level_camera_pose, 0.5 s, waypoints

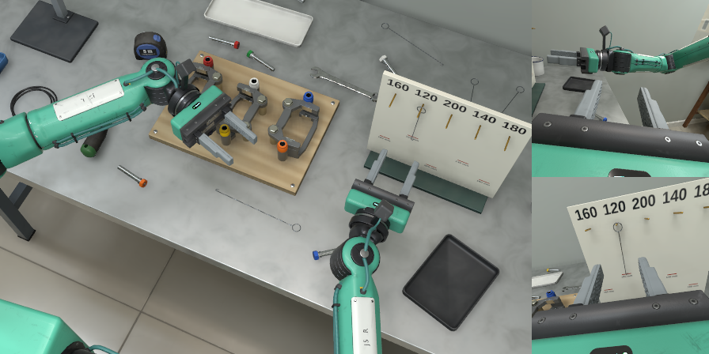R 218 1127 606, 43 0 90, 90 0 -43, 50. L -71 1089 620, 72 0 -69, -69 -1 -72, 50. Camera 2126, -2 89 46, 100 2 0
R554782402543500590590500457050 L482772405572500431431499428050

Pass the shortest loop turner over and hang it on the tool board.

R554782401543501590590500457050 L482772405572500431431498428050
